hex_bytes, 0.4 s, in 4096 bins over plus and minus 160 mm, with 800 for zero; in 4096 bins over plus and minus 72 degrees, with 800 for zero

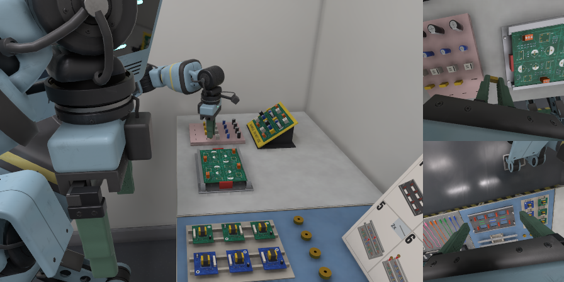R -99 223 250, 0 100 0, -10 0 100, 110. L 1 502 1017, 0 100 0, -28 0 -96, 17. Base. Camera 570, 0 47 88, 100 -1 0

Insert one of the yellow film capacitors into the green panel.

800800800800800800000A68B2D7FC800806B83EAE800800800
